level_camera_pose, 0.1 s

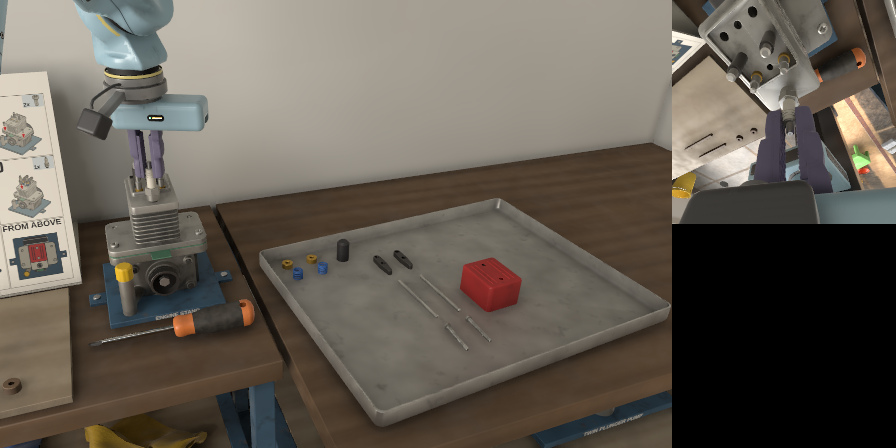R -223 307 697, 0 100 0, 100 0 1, 9. Base. Camera 507, 1 48 88, 100 -3 0
R444577424500600500600500501009 B500500500

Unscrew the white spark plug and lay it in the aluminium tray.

R445577424500600500588500547000
